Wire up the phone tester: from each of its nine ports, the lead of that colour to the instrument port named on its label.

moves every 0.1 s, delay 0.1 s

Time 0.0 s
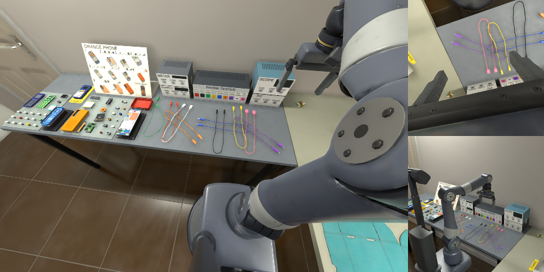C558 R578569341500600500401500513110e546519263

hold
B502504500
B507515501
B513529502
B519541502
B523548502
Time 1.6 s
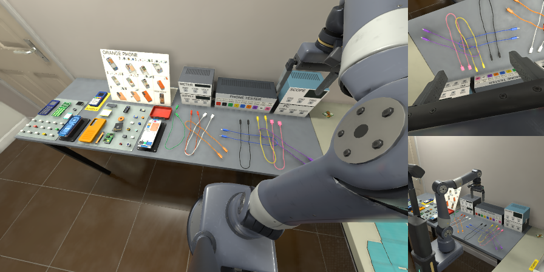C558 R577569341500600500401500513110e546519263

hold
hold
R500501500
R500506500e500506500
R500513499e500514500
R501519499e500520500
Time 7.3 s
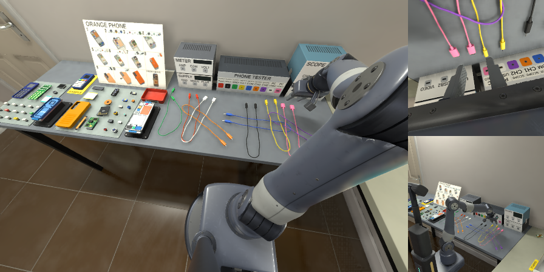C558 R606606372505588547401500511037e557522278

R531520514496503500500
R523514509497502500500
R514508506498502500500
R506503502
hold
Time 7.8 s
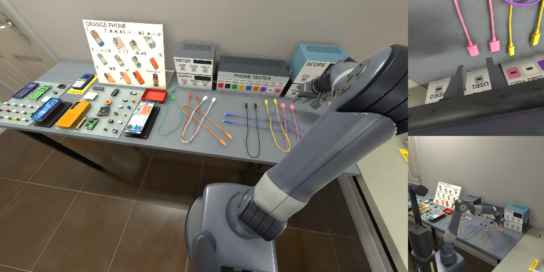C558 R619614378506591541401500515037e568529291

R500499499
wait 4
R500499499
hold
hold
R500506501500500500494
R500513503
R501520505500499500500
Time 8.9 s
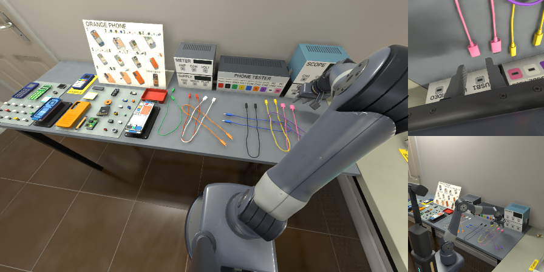C558 R619616379506591542401500515031e569529292

R501523505
R501521505
R500517504
R500511502
R500506501
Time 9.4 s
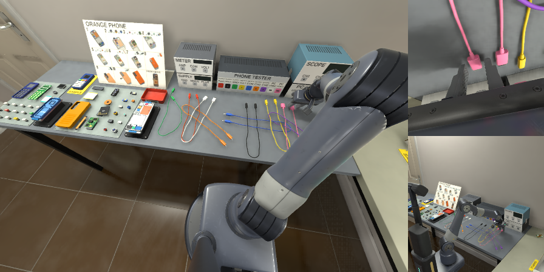C558 R620626381506591542401500514031e572532297

hold
hold
R500499499500500500469
hold
R500500500
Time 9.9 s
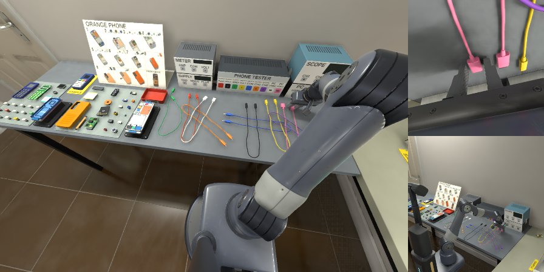C558 R620627382506591542401500514024e573533298

hold
hold
hold
R499494498
R500487495
R502475492
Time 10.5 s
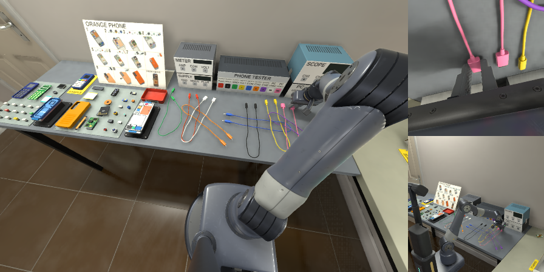C558 R620626381506591542401500514019e573533298

R507467490
R521468489
R536476491
R545486498
R548494504
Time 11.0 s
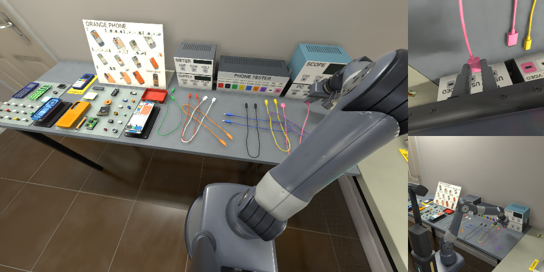C558 R631612377506591542401500514019e573531293

R546501511
R542507516
R531515517
R519519516
R509516512
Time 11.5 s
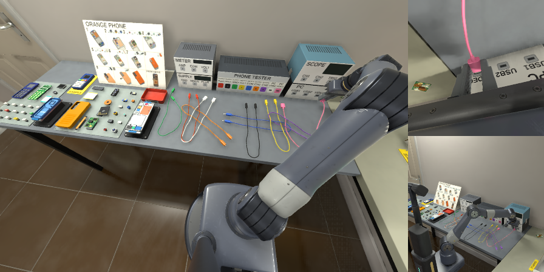C558 R652616384505591541401499514019e588543302

R503512508
R500506503
R499501501501499500500
hold
R500499499500500500500
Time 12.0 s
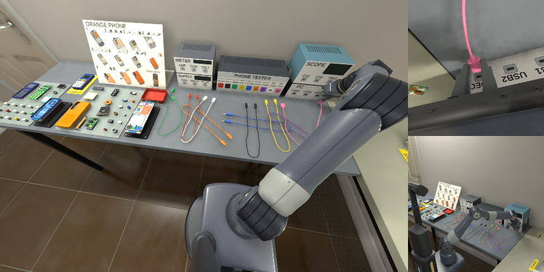C558 R654620387505590542401500513019e592547305

hold
R499499500
R500499504499500500500
R501499507
R501500508499500500500
R501499507
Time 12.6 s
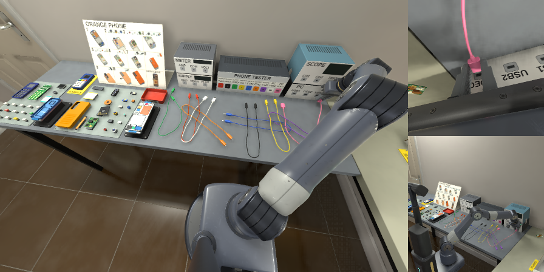C558 R654620389505591541401500513019e592549307

R501499508
R501499508
R501498510502500499500
R501498513504500499500
R501498515505500499500
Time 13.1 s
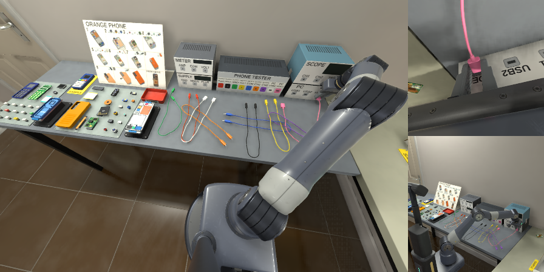C558 R655620393505591540401500513018e593553310

R502498517506500499500
R502498517507501498500
R502499516509500498500
R502499513507500498500
R501499511504500498500
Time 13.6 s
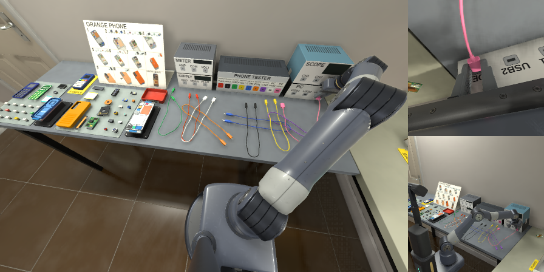C558 R655620394505590543401499514019e594553311

R501499507502500499500
R500499504500500499500
R500499502499500499500
R499500500499500500500
hold
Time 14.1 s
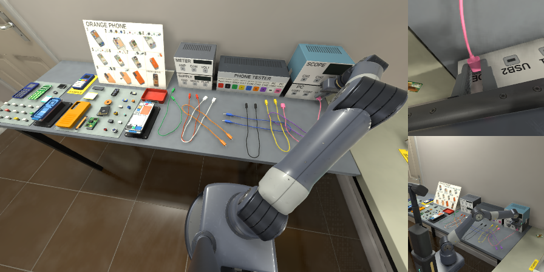C558 R655620393506591541401500514019e593553310

hold
R499500500500500500513
hold
hold
hold
R499498499
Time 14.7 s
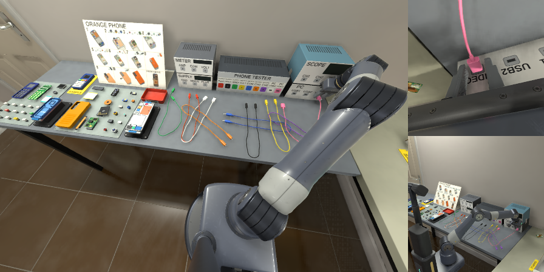C558 R655620393506591540401500514032e593553310

R499493496
R498487492
R494479488
R487475486500499500497
R471481487
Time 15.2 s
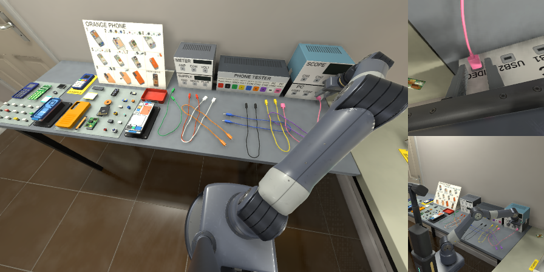C558 R653615390506591540401500514032e591549307

R457492491
R449498494500499500500
R448501494
R448501494
R448501495500499500500
